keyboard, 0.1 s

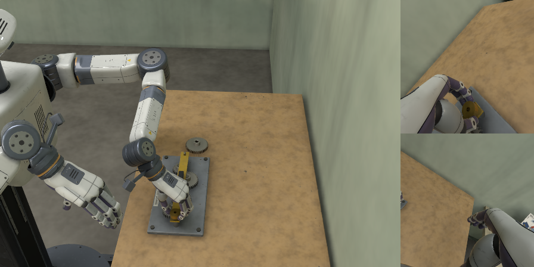R -243 748 640, 0 100 0, 97 0 -23, 96, tips 15 -12 123, 21 106 124, 4 106 125, -13 107 122, -28 104 102. L -89 1033 872, 0 100 1, -93 0 37, 25, tips 16 -27 124, 24 -67 125, 6 -67 125, -10 -40 59, -21 -40 53. Camera 1105, -1 64 77, 100 1 0

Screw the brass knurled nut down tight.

L> e10 x15 little 0 -1 -2
